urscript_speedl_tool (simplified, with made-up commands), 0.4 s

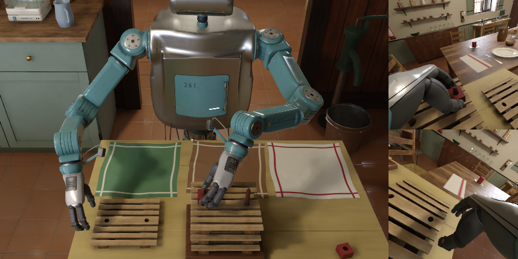R -308 930 762, 22 98 -1, -6 0 -100, 68, tips 15 6 124, 21 89 125, 4 89 125. L 30 811 733, -51 86 2, 1 -1 100, 30, tips 15 -24 124, 21 -69 125, 4 -69 125. Base. Camera 1779, 0 62 78, 100 0 0

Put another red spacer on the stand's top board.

right: speedl(in_tool([0.000, 0.000, 0.000, 0.00, 0.00, 0.00]), a=5)
right: rq_move(72)
right: set_thumb([0.000, 0.000, 0.000])
right: set_index([0.000, 0.000, 0.000])
right: set_middle([0.000, 0.000, 0.000])
left: speedl(in_tool([-0.013, -0.001, 0.023, 0.00, 0.00, 0.00]), a=5)
left: rq_move(214)
left: set_thumb([0.000, 0.000, 0.000])
left: set_index([0.000, 0.000, 0.000])
left: set_middle([0.000, 0.000, 0.000])
set_base([0.000, 0.000, 0.000])
